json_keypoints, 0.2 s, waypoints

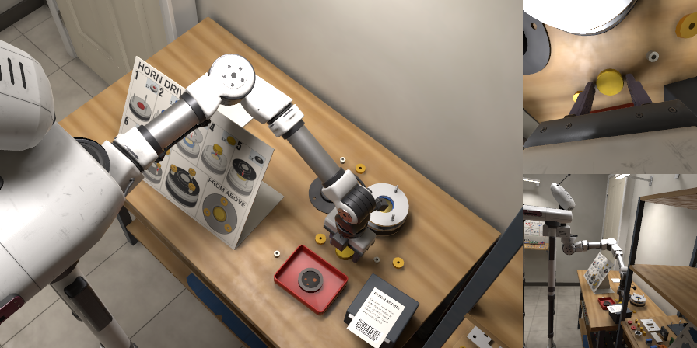R 639 -342 819, 1 1 -100, 3 -100 -1, 57. Base. Camera 62 -655 2195, 36 37 -85, 70 -72 -1
{"arm": {"points": [637.7, -342.4, 938.6, 638.0, -303.4, 818.8, 640.5, -380.0, 818.4]}, "base": [0.0, 0.0, 0.000]}

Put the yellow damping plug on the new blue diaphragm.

{"arm": {"points": [637.5, -342.6, 938.6, 638.1, -311.9, 818.8, 640.1, -371.9, 818.4]}}
